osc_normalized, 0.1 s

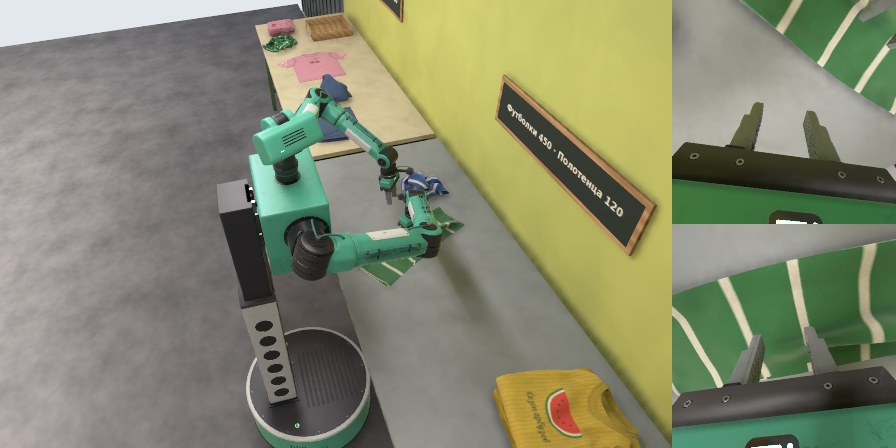R 534 191 871, -6 10 -99, 91 42 -1, 46. L 512 356 944, 9 -8 -99, -63 -77 1, 47. Base. Camera -21 -1189 2297, 13 73 -68, 97 -23 -6

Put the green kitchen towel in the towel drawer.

[0.013, 0.025, -0.053, -0.010, -0.001, 0.027, 0.16, -0.030, 0.001, -0.012, -0.002, -0.007, -0.102, 0.15, 0.000, 0.000, 0.000]
